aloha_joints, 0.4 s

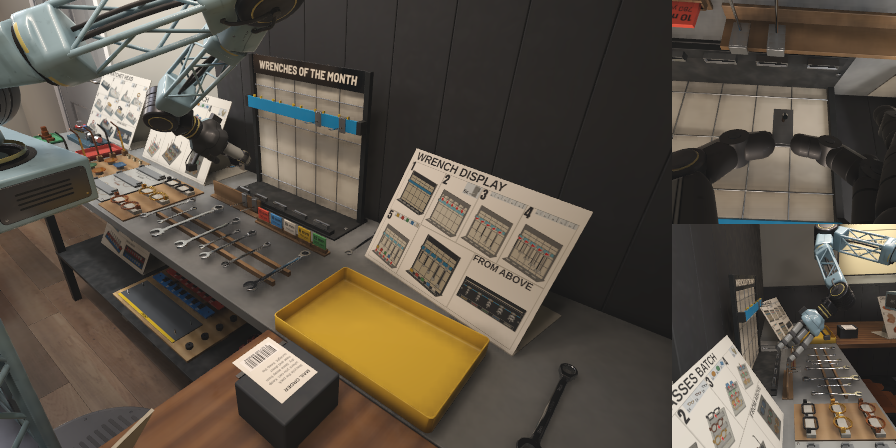R joints 47 68 61 140 -150 73 32, 662 20 1011, 76 -11 -64, 14 99 0, 14, tips 0 -21 158, 30 100 173, 0 16 160, -30 100 174. Torso joints 653. Camera -171 -827 1437, 75 46 -48, 53 -84 3
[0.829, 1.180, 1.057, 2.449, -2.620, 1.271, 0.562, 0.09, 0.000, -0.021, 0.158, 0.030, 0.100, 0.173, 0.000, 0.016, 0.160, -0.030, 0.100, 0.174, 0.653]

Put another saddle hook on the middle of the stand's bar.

[1.009, 0.992, 1.198, 2.457, -2.477, 1.067, 0.469, 0.00, 0.000, -0.019, 0.156, 0.030, 0.104, 0.172, 0.000, 0.013, 0.158, -0.030, 0.103, 0.172, 0.653]
